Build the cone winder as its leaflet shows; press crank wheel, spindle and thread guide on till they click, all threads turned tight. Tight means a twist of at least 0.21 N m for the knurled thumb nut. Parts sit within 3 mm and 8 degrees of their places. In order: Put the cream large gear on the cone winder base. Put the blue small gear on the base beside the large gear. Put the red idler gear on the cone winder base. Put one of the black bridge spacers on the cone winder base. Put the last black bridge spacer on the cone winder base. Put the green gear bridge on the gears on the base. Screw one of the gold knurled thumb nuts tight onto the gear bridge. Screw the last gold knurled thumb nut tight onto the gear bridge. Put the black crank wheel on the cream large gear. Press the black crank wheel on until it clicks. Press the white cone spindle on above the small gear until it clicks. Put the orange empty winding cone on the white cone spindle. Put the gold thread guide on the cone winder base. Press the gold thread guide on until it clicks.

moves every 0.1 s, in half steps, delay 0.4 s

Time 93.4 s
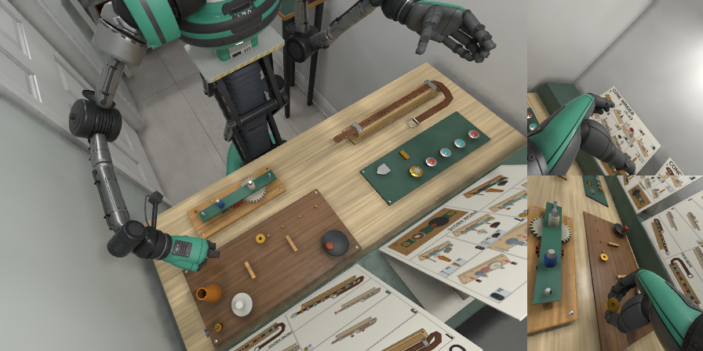C565 R444675277498600500599502486020t515529624i524562626m507564625r490541557l479541551e381624349 L584596360491504400400502509096t515512623i521394624m504394625r487393622l472396602e519658448

R496494532500534500500
R496498534502534500500
R496498534502536500500
R496500534500536500500
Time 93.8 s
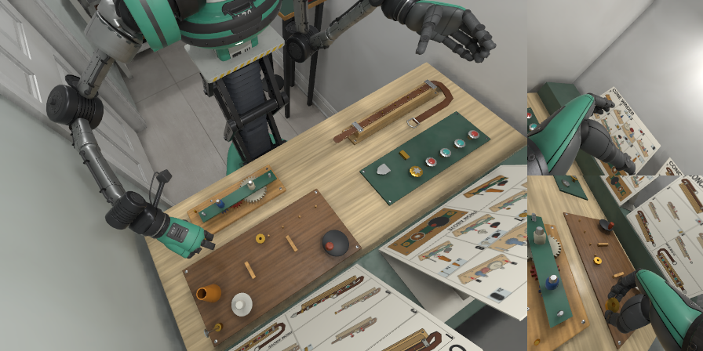C565 R443669284498600500592502460020t515529624i524562626m507564625r490542556l478541551e369618355 L584596360491504400400502509096t515512623i521394624m504394625r487393622l472396602e519658448

R498500534500534500500
R498498534502534500500
R496500532502534500500
R496502532500534500500
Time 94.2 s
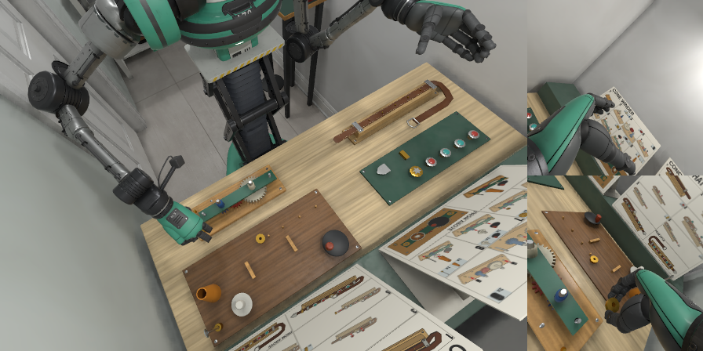C565 R442669291499600501578502438020t515529624i524562626m507564625r490542556l478541551e362612361 L584596360491504400400502509096t515512623i521394624m504394625r487393622l472396602e519658448

R496504532500534500500
R497508528502530500500
R496510520502524502500
R497510514500516502500
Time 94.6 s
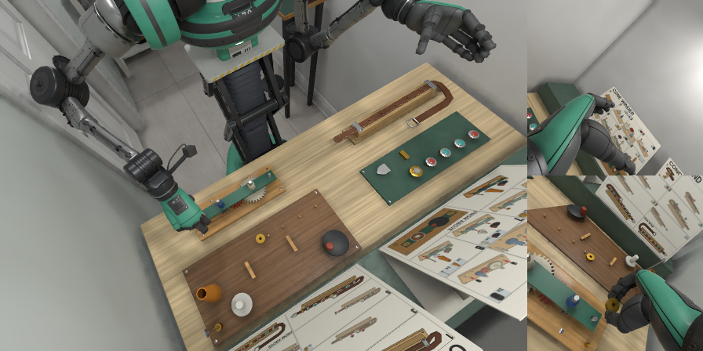C565 R441669298499600502560502420020t515529624i524562626m507564625r490542556l478541551e359614367 L584596360491504400400502509096t515512623i521394624m504394625r487393622l472396602e519658448

R501510508500508500500
hold
R500502502
R500498502500500502500
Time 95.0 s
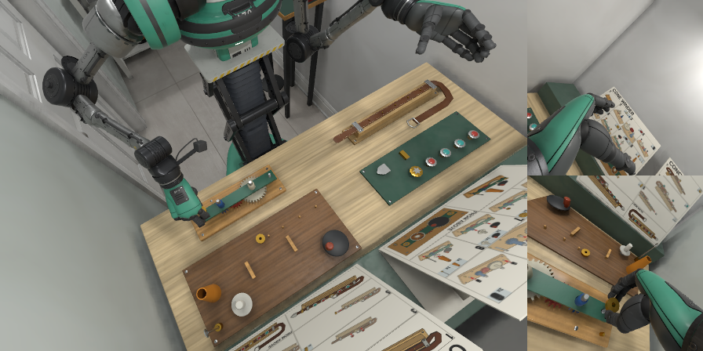C565 R440671303500600502543502410020t515529624i524562626m507564625r490542556l478541551e359619372 L584596360491504400400502509096t515512623i521394624m504394625r487393622l472396602e519658448

R500498500
hold
R500500500
R496502499500500498500
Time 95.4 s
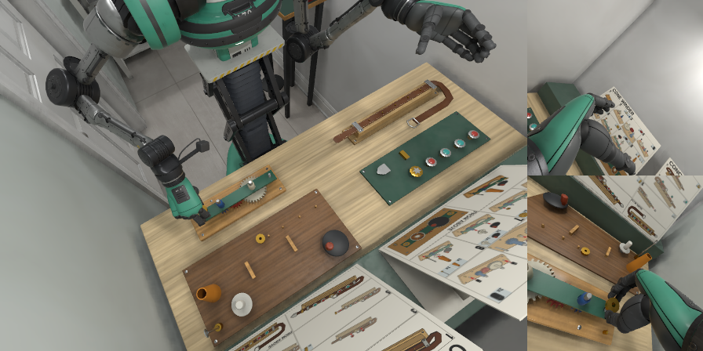C565 R440672304500600503541502409020t515529624i524562626m507564625r490542556l478541551e360621374 L584596360491504400400502509096t515512623i521394624m504394625r487393622l472396602e519658448

R492504497498500498500
R489504496
R492506497
R498508500
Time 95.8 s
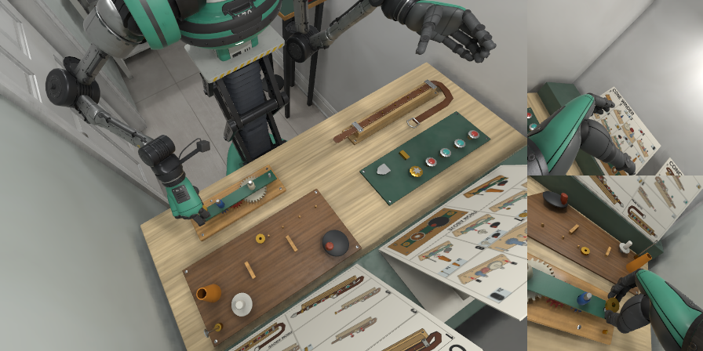C565 R440672304499600502541502409020t515529624i524562626m507564625r490542556l478541551e360621373 L584596360492504400400502509096t515512623i521394624m504394625r487393622l472396602e519658448

R502510500
R502510500
R500510500
R500508500
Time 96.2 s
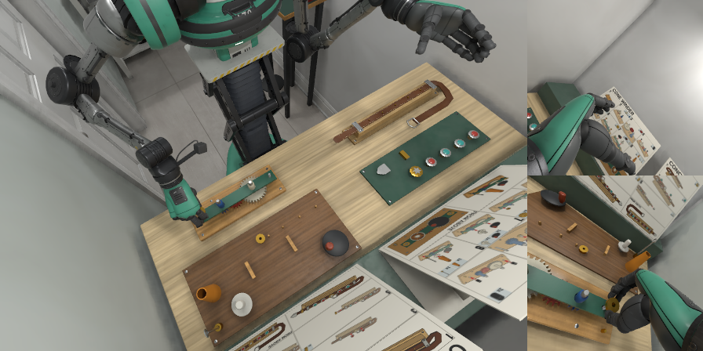C565 R439673303500600502540502409020t515529624i524562626m507564625r490542556l478541551e359621375 L584596360491504400400502509096t515512623i521394624m504394625r487393622l472396602e519658448

R500508500
R500510500
R500510500
R500510500
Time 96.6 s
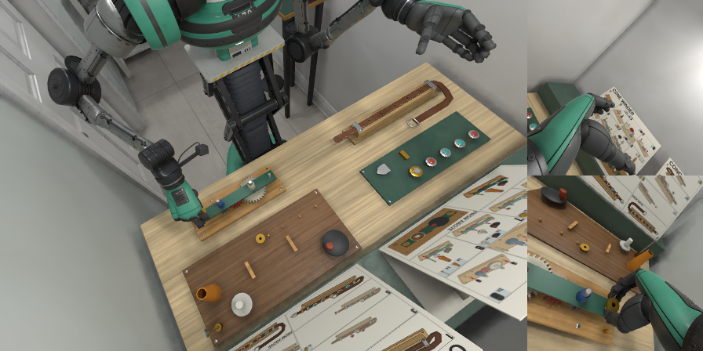C565 R439676303500600502540502409020t515529624i524562626m507564625r490542556l478541551e360622375 L584596360492504400400502509096t515512623i521394624m504394625r487393622l472396602e519658448

R500510500
R500510500
R500500500
hold
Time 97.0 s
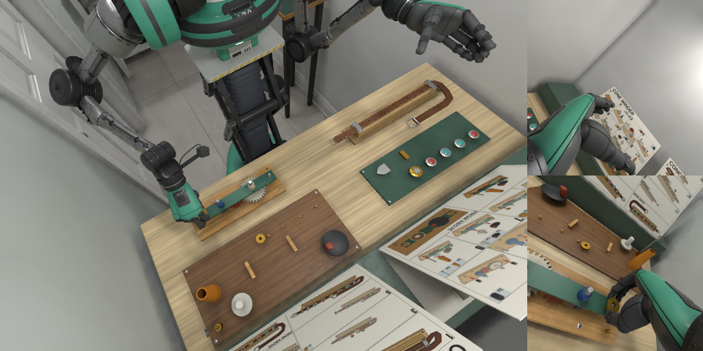C565 R439678303500600502541502409020t515529624i524562626m507564625r490542556l478541551e360622375 L584596360492504400400502509096t515512623i521394624m504394625r487393622l472396602e519658448

hold
hold
Rt503515496m499494498r500501500
hold
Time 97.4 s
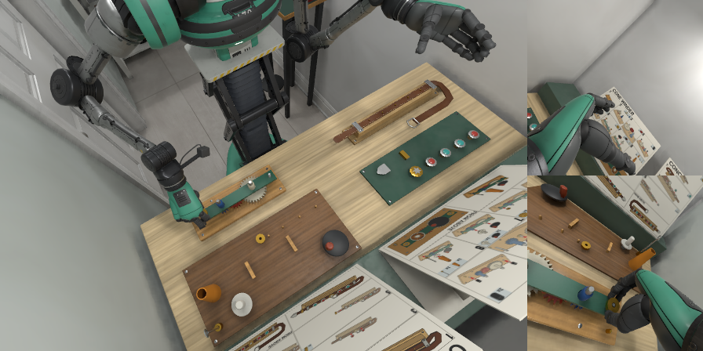C565 R439678303500600502540501409020t515529624i524562626m507564625r490542556l478541551e360623376 L584596361492504400400502509096t515512623i521394624m504394625r487393622l472396602e519658448

R498500500t502511497i499494498m500495499
R497498508t500504499i500498499m501499499
R494496513t499499500i500501500m501501500r500499500
R482498509t499498500m500500499
R471498503m500498499
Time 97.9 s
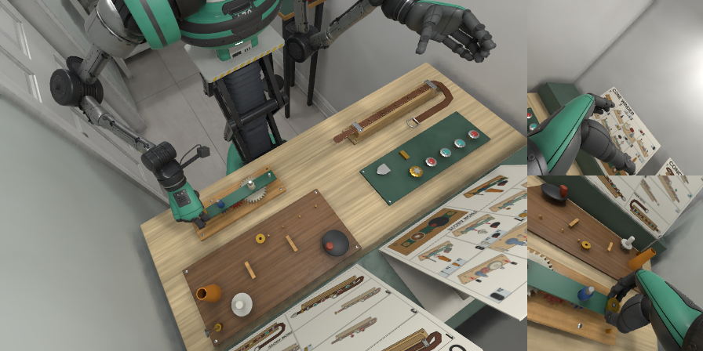C565 R439678303500600502540501409020t516528624i524562626m506564625r490543556l479541551e360623376 L584596361492504400400502509096t515512623i521394624m504394625r487393622l472396602e519658448

R466500496t500499500i499496499
R470502488i498492498
R495502475i498489498m500499500
R522500467i498490498
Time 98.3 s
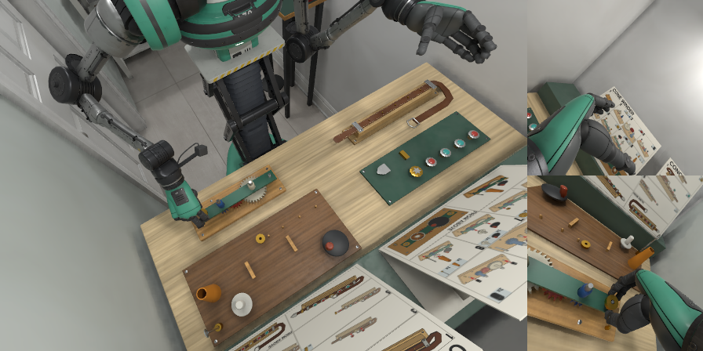C565 R437678304500600501541501409026t515528624i525570627m507568625r490542556l478541551e359622377 L584596360492504400400502509096t515512623i521394624m504394625r487393622l472396602e519658448

R537498485i499499499r500500501l500499501
R541498510i500504500r500499504l501498503
R545498520t502502500r500499503l500498505
R547498523t508504500e516516489
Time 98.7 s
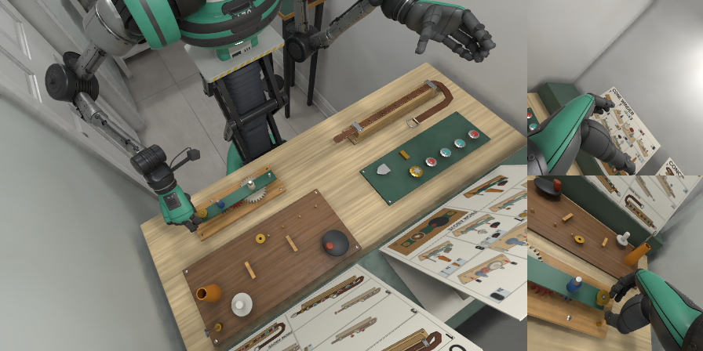C565 R434678300500600502540501409022t515527624i524563625m507565625r490542556l478541551e358621378 L584596361492504400400502509096t515512623i521394624m504394625r487393622l472396602e519658448

R532498536t512510500r500500502l500500502e503508505
R508498546t508512499
R475502524t501504499r500500502l501500502
R451500489t498500500r500500502
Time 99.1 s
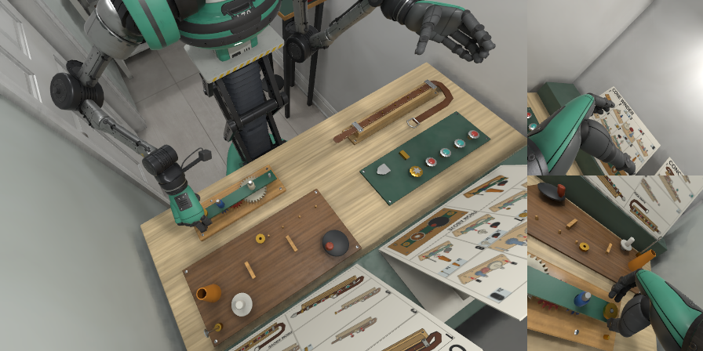C565 R441678302500600502541502409031t507519625i523565625m507565625r490541560l479539555e362623373 L583596360491504400400502509096t515512623i521394624m504394625r487393622l472396602e519658448

R436502474m499499500
R435504476m498493498r500500502l500500501
R471504468t499499500i499495499m498492498l500500501
R513502462i499491499m500498500r500500502
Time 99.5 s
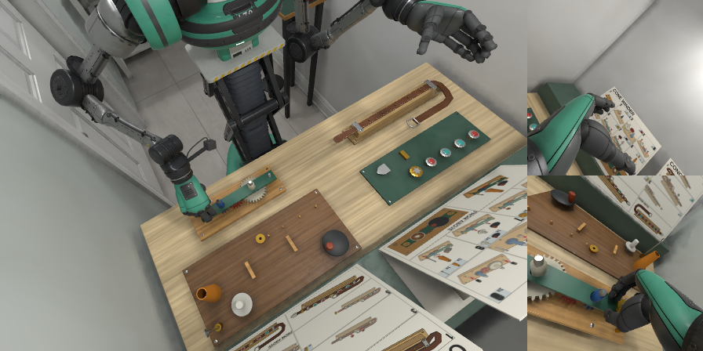C565 R442678307501600501541501409022t517530624i523565625m508569626r490541562l479539557e360623376 L585596361492504400400502509096t515512623i521394624m504394625r487393622l472396602e519658448

R536496480r500499501
R541498508i500499500m500501500r500499501l500500501
R547500519i500501500m500501500e515514486
R547498521t508503500
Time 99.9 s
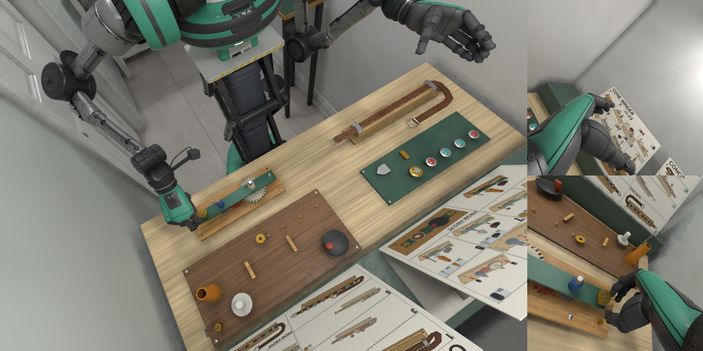C565 R433678301500600502541501409022t515529624i524566625m506564625r490541564l479539558e357619377 L584596360491504400400502509096t515512623i521394624m504394625r487393622l472396602e519658448

R532498536t512510500
R505500548t509512499
R475502524t502504500
R453500489t498500500r500500501
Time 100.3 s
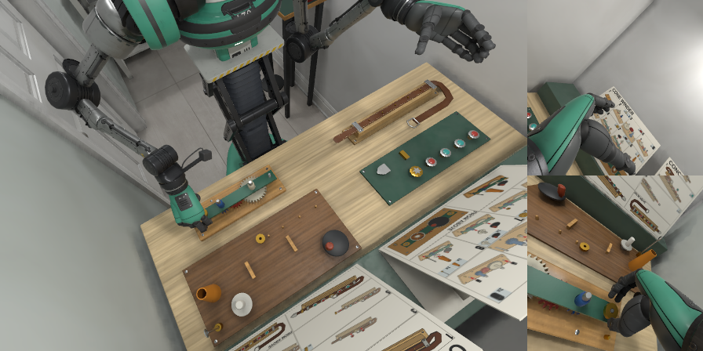C565 R441678302500600502541502409032t507518625i524565625m506565625r491540565l479539559e361621371 L583596360491504400400502509096t515512623i521394624m504394625r487393622l472396602e519658448

R436500474
R436504474m498492498
R471504468t499499500m499491498
R513502462i498491498m500498499
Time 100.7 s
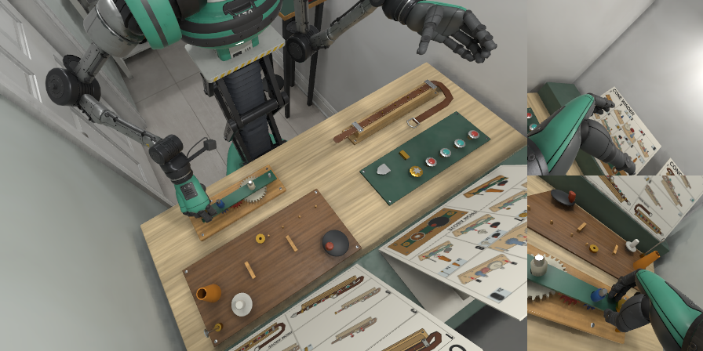C565 R442678308501600501541501409023t518530624i524565625m507570626r491540565l479539559e360621374 L585596361492504400400502508096t515512623i521394624m504394625r487393622l472396602e519658448

R536498480m500501500
R541498508i500499500e512508480
R545498519
R547498521t509504500i500501500
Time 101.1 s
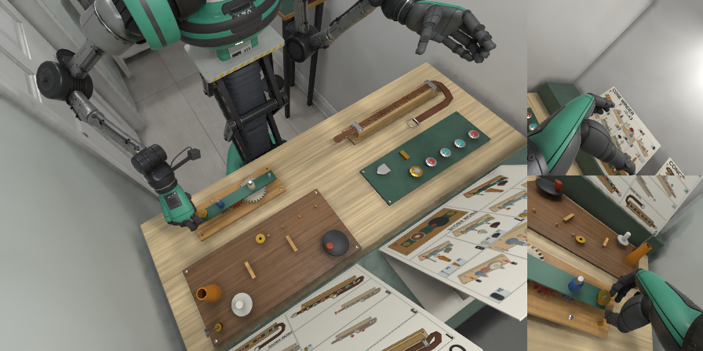C565 R434678301500600502541501409022t515529624i524567626m506564625r491540566l479539560e357617376 L584596360491504400400502509096t515512623i521394624m504394625r487393622l472396602e519658448

R532498536t512510499
R505498548t509512498
R473500524t501503499
R453500489t498499500
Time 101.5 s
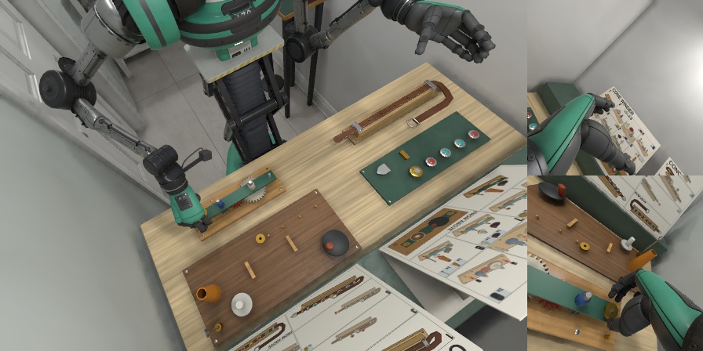C565 R441678302500600502541502409031t507519625i524565625m506565625r491540566l479539560e360618370 L584596360491504400400502509096t515512623i521394624m504394625r487393622l472396602e519658448

R436502474t497498501
R436504474m499491498
R471506468m499491498
R513502462i498491499m500498499e513490454
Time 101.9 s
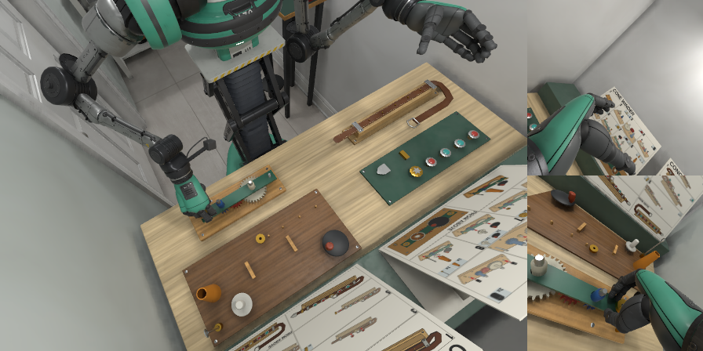C565 R442678308501600501541501409023t518530624i523565625m507571627r491540566l479539560e359619373 L585596361492504400400502508096t515512623i521394624m504394625r487393622l472396602e519658448

R536498480i500496500m500501500e516498456
R541498508i500499500e514510480
R545498519i500501500e516522489
R547498521t508504500i500501500e518526491
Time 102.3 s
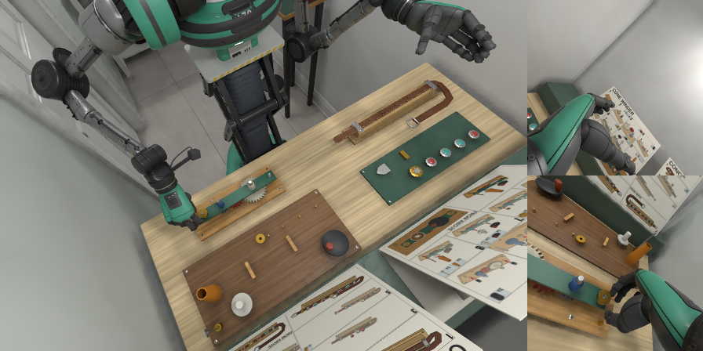C565 R434679301500600502541501409022t515528625i524566625m506564625r491540566l479539560e356615375 L584596360491504400400502509096t515512623i521394624m504394625r487393622l472396602e519658448

R530498536t511510499e505514505
R506498546t508512498
R475502524t501503499
R453500489t498499500
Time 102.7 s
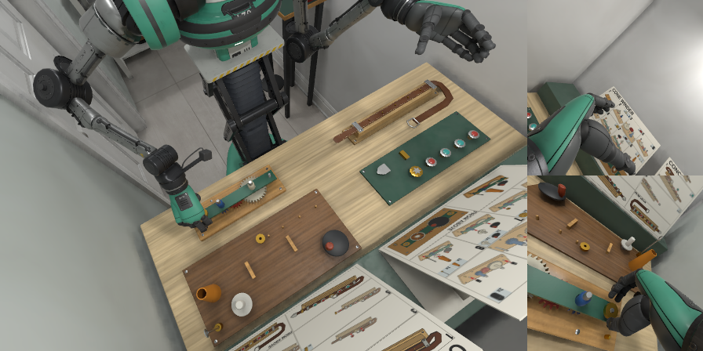C565 R441679302500600502541502409031t508519625i523565625m506565625r491540566l479539560e359616368 L584596360491504400400502509096t515512623i521394624m504394625r487393622l472396602e519658448

R436502474
R435504476m499492498
R471504468502502500500m499492497
R513502462i498491498m500498499
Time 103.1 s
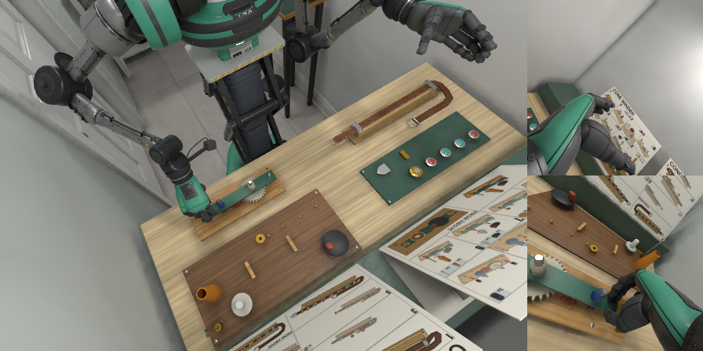C565 R442678308501600501541501409023t517530624i524565625m507570627r491540566l479539560e358616371 L585596361492504400400502508096t515512623i521394624m504394625r487393622l472396602e519658448

R536498480i499495499
R539498507i500499500m500501501e514506478
R545500519m500501501e515518486
R546500517t508504500i500501500e521528488
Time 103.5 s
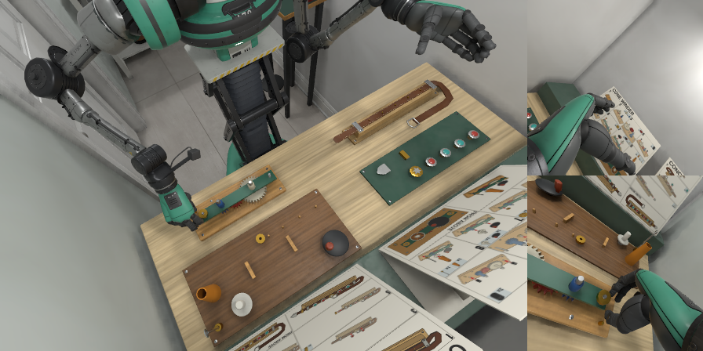C565 R434679301501600502540501409022t516528624i524566626m506564624r491540566l479539560e355612373 L584596360491504400400502509096t515512623i521394624m504394625r487393622l472396602e519658448

R533498508t511510500i500501500e516524493
R516498499t507512499e507510497
Rt501505500
Rt498500500
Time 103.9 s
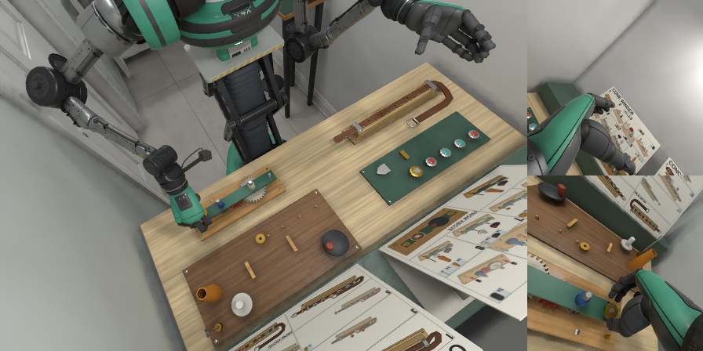C565 R442679302500600502540502409031t508519625i523564625m506565625r491540566l479539560e359612366 L584596360491504400400502509096t515512623i521394624m504394625r487393622l472396602e519658448

hold
hold
R500498502t499499500
R500498502t499499500
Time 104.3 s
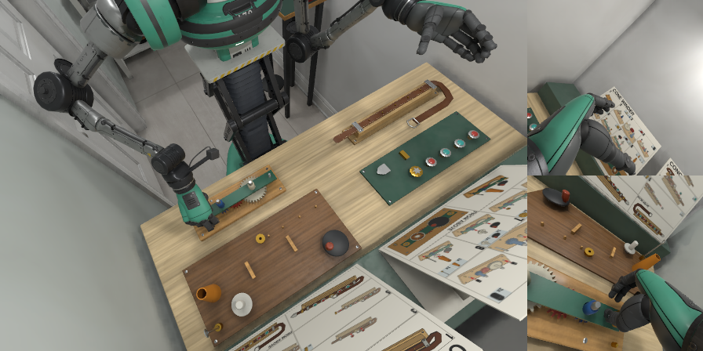C565 R445679302501600502540502409020t517530624i523565625m506565625r491540566l479539560e361615365 L584596360492504400400502509096t515512623i521394624m504394625r487393622l472396602e519658448

hold
hold
hold
R495498528
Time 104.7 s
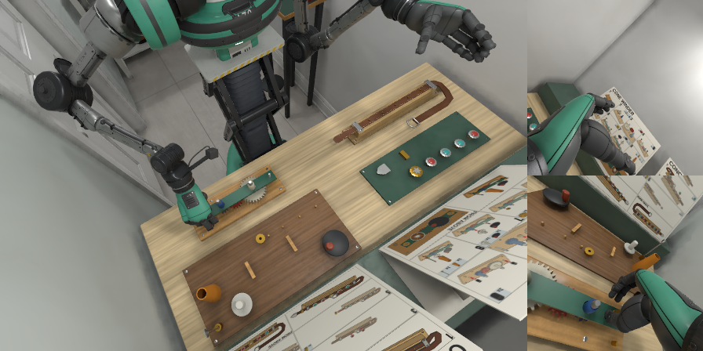C565 R445678302501600502540502409021t516529624i523565625m506565625r491540566l479539560e361615365 L584596361492504400400502509096t515512623i521394624m504394625r487393622l472396602e519658448

R489498549
R473500527
R455500492
R438504474
R436506474m498489497
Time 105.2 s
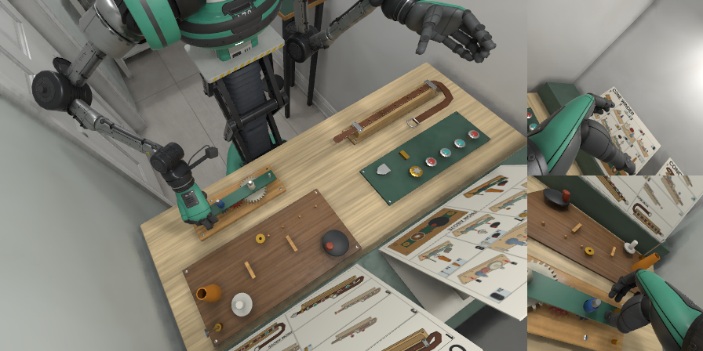C565 R444678304501600502540501408022t515528624i523565625m506565625r491540566l479539560e360614366 L584596360491504400400502509096t515512623i521394624m504394625r487393622l472396602e519658448

R467506468m499489496
R511502463i498490499m500497499
R536496480i499495499m500501500
R540498505i500499500m500502501
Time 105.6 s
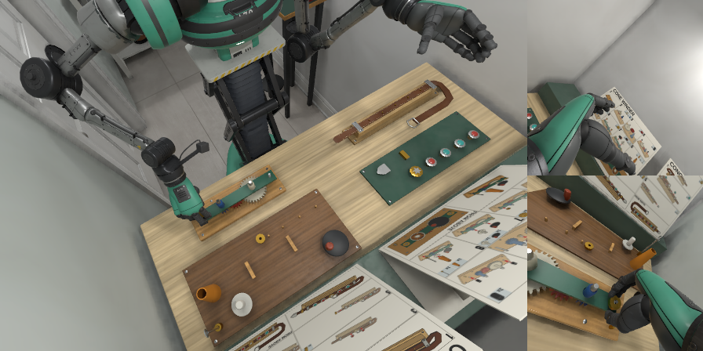C565 R438678305501600501541501409029t515528624i525571626m507573627r491540566l479539560e355609371 L585596361492504400400502509096t515512623i521394624m504394625r487393622l472396602e519658448

R543500518
R545500520t507504500i501501500e516528491
R530498536t510509499e504510501
R505498548t507510499i500501500
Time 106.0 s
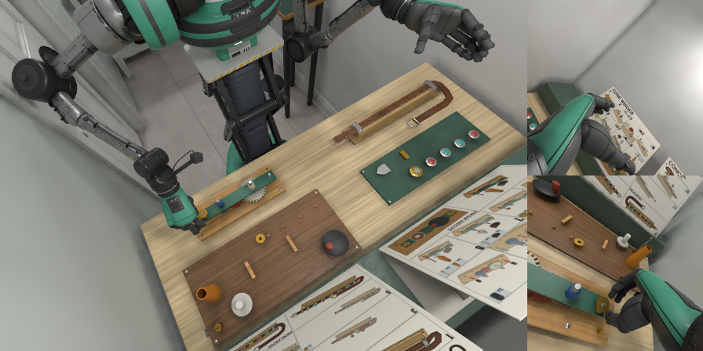C565 R436679300501600502540502409021t514528624i523564625m506564624r491540566l479539560e357607365 L583596360492504400400502509096t515512623i521394624m504394625r487393622l472396602e519658448

R475502524t501503499
R453502489t499500500
R438502474t498498500
R435504476m498490497
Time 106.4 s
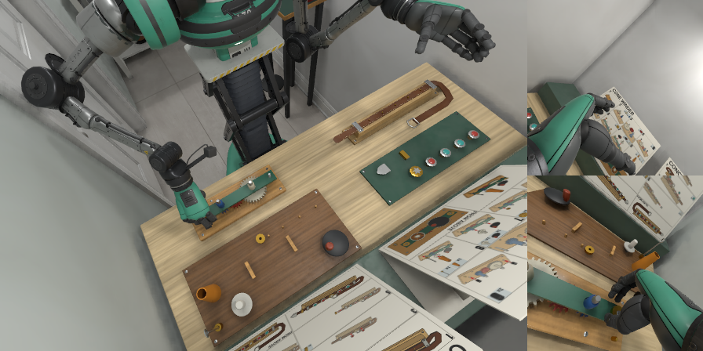C565 R444678305501600502540502409023t515527625i524565625m506565625r491540566l479539560e359610364 L584596361492504400400502509096t515512623i521394624m504394625r487393622l472396602e519658448

R469504470i499494499m499490497
R511502463i498490498m500498499
R534498480i499493499m500501501
R538498505i500499500
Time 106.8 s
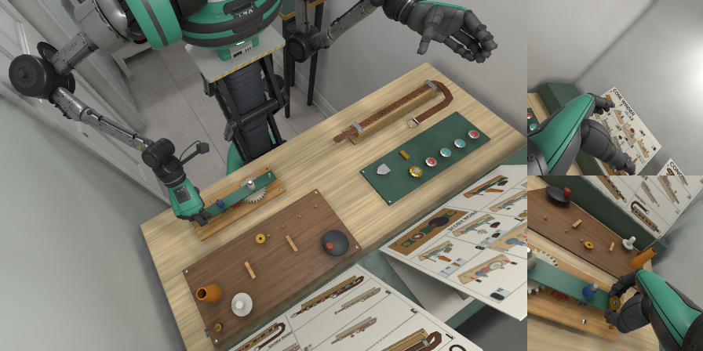C565 R438678305501600501541501409027t516529624i525571626m507572627r491540566l479539560e355605368 L585596360492504400400502509096t515512623i521394624m504394625r487393622l472396602e519658448

R544500516i500501500
R545500520e515542497
R530498536498500500500t509509500i500501500e504514501
R505498548t507511500e493478503
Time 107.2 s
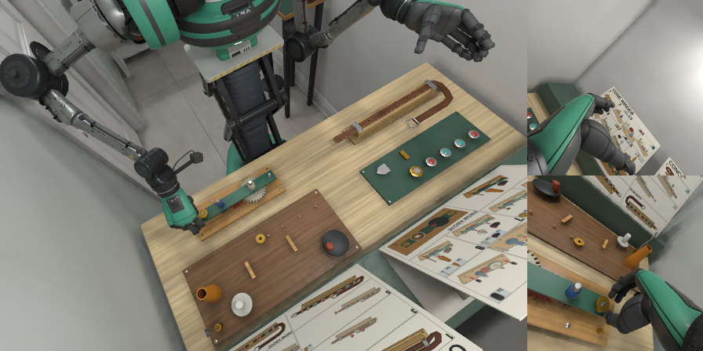C565 R436679300501600502540502409021t514528624i523564625m506564625r491540566l479539560e357600362 L584596360492504400400502509096t515512623i521394624m504394625r487393622l472396602e518658448

R477500524t501503500e484466511
R457502492t499500500e480490529
R439502477502500500500e477512549
R433504475t499499500m499490497e479514549
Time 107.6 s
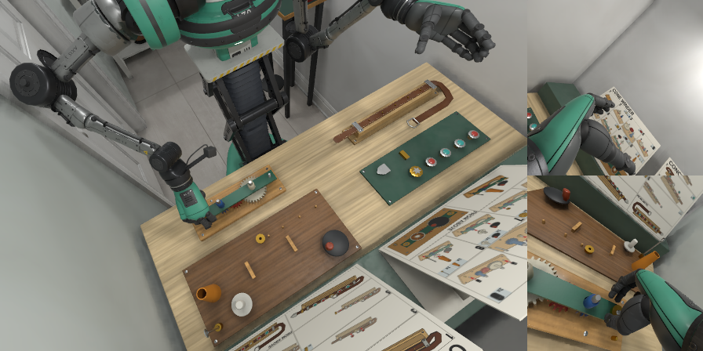C565 R444679305500600502540501409024t515526624i523565625m506565626r491540566l479539560e359605361 L584596361492504400400502509096t515512623i521394624m504394625r487393622l472396602e519658448

R465506467t499499500m499488496e499490496
R507504461i497489498m500496498e524452435
R533498478i499493499m500501500e529450432
R536496503i500499500m500502501
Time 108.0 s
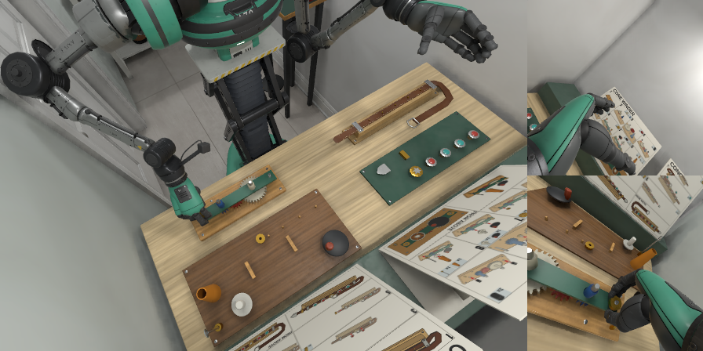C565 R438678306501600501542501409027t516529625i525568626m507574628r491540566l479539560e355602366 L585597360492504400400502508096t515512623i521394624m504394625r487393622l472396602e519658448

R542498516498502500500
R545496520t505503500
R533496541500500498500t511507499i500501500
R507498550t511511499e495466495
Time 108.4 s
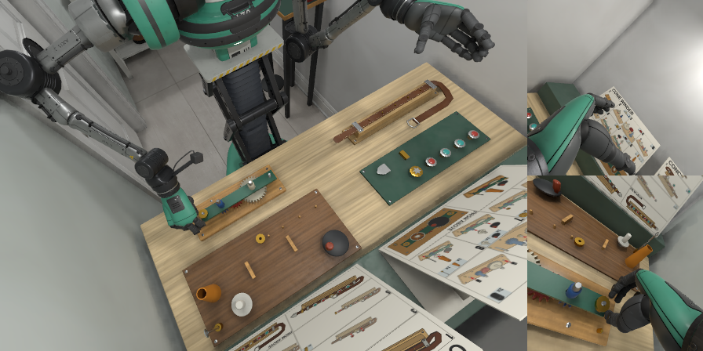C565 R436679300500600502541502409021t514528625i523564625m506564624r491540566l479539560e358595359 L583596360492504400400502509096t515512623i521394624m504394625r487393622l472396602e519658448

R485502528t503504499e495434485
R474502497t499500500e488474508
R459502482e480526543
R439502478m499493498
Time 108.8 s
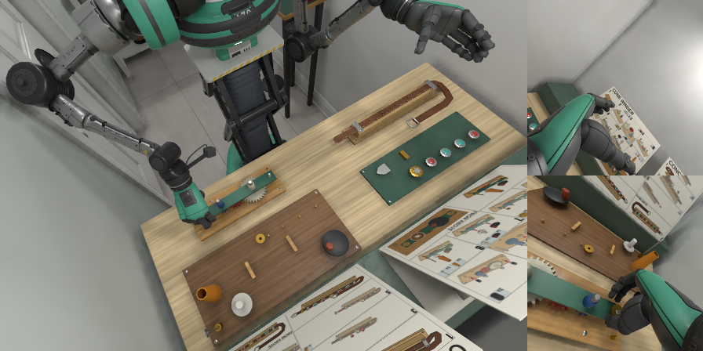C565 R444679305501600501540501408024t514526625i524565625m506565625r491540566l479539560e359603360 L584596361492504400400502509096t515512623i521394624m504394625r487393622l472396602e519658448

R437504476m498489497e479540559
R474504467m498488496e502512502
R515502464i498489498m499498499e522476447
R536498482m500502501e523466443
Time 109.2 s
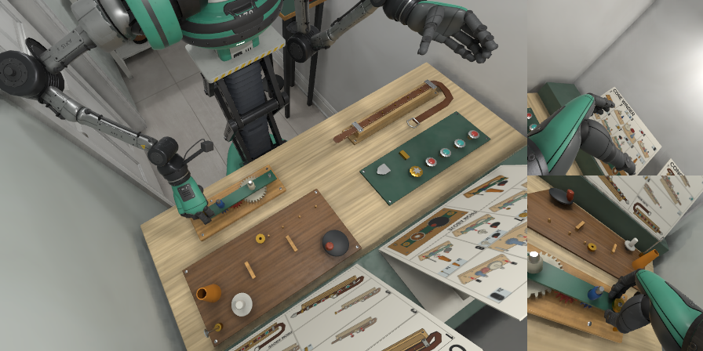C565 R441678307501600501541501409025t516529624i524565625m508574627r491540566l479539560e357598362 L585597360492504400400502508096t515512623i521394624m504394625r487393622l472396602e519658448

R537500507i500499500
R544498516i500501501m501502501
R542496524
R529496544t512509500i500501500e502508502
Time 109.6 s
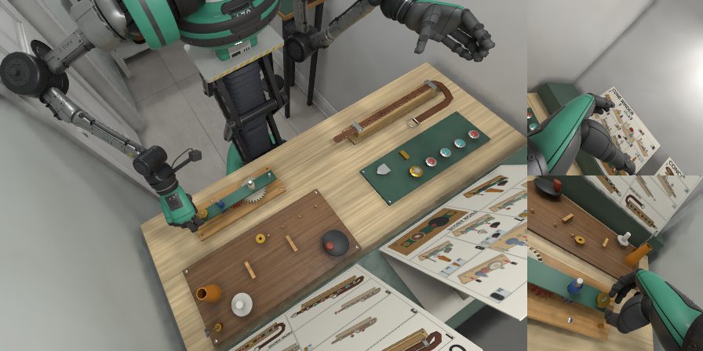C565 R435679300501600502540501409020t516529624i524565625m506562624r491540566l479539560e356600363 L583596361491504400400502509096t515512623i521394624m504394625r487393622l472396602e519658448

R502498545t509511499e497436481
R476500518t502503500e515364450
R457500488t498499500e535352441
R440502475m498494498e533374463
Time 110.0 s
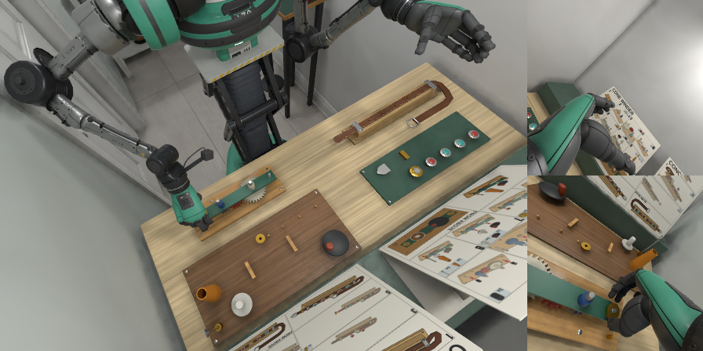C565 R442679303500600502540502409029t510521625i523565626m506565625r491540566l479539560e359604360 L583596360491504400400502509096t515512623i521394624m504394625r487393622l472396602e519658448

R429502477t498496500i500503500m497492497
R459502482t499492500i498502499m498497497
R505502487m500504499
R528498493m500505501
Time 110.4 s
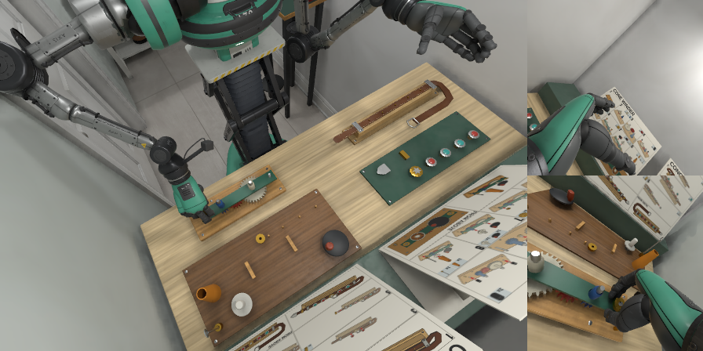C565 R441678307501600501541501409025t517530624i524565625m509574628r491540566l479539560e362583352 L585597361492504400400502508096t515512623i521394624m504394625r487393622l472396602e519658448

R526498501m501503501
R523500506
R517500507
R509500506
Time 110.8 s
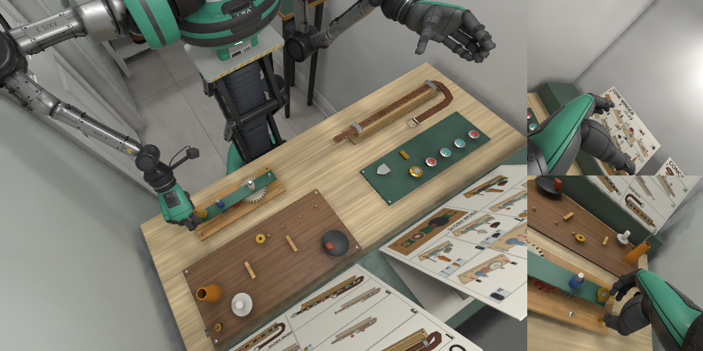C565 R434679303501600502541501409033t515523624i523572625m506569624r491540566l479539560e364574350 L583596360491504400400502509096t515512623i521394624m504394625r487393622l472396602e518658448

hold
hold
hold
hold
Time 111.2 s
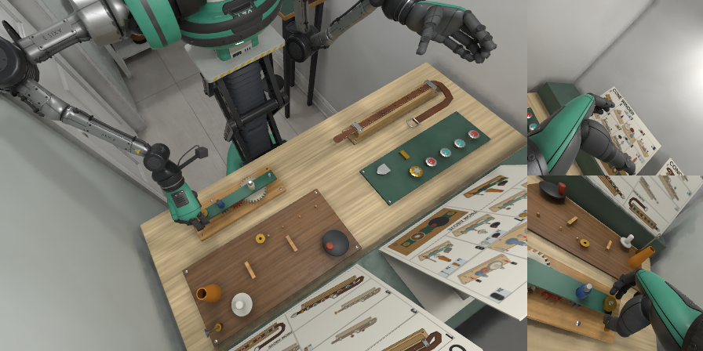C565 R438679304500600502540502409036t515521624i523572625m507572625r491540566l479539560e363580351 L584596360491504400400502509096t515512623i521394624m504394625r487393622l472396602e518658448

hold
R500500498
hold
hold
